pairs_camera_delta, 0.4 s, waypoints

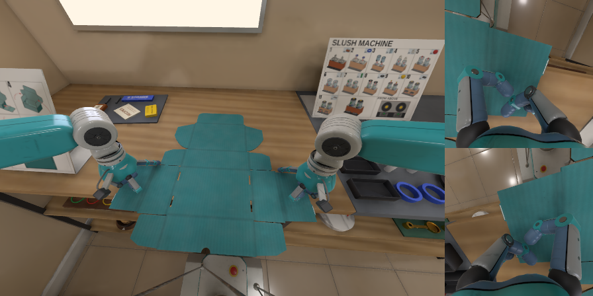R 234 136 425, 7 74 67, -46 -57 68, 60, tips 0 23 85, 19 0 91, 0 97 107, -19 0 91. L -276 115 448, -7 72 69, -58 53 -62, 64, tips 0 -24 85, 19 0 91, 0 -100 104, -19 0 91. Base. Head 4 49. Camera 1219, 0 -65 -76

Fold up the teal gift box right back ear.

R: position x=+14 y=-37 z=-1 rotation rx=-0.4 ry=-5.4 rz=-6.8 grip=+1 thumb thumb_x=+0 thumb_y=+0 thumb_z=+1 index index_x=+0 index_y=+0 index_z=+0 middle middle_x=+0 middle_y=+1 middle_z=-1 ring ring_x=+0 ring_y=+0 ring_z=+0 | L: position x=+27 y=+13 z=-42 rotation rx=+1.5 ry=-1.7 rz=-3.0 grip=-3 thumb thumb_x=+0 thumb_y=+0 thumb_z=+1 index index_x=+0 index_y=+0 index_z=+1 middle middle_x=+0 middle_y=+3 middle_z=+3 ring ring_x=+0 ring_y=+0 ring_z=+0 | base forward=+0 left=+0 turn_left=+0.0 | head pan=+0.1 tilt=-0.1
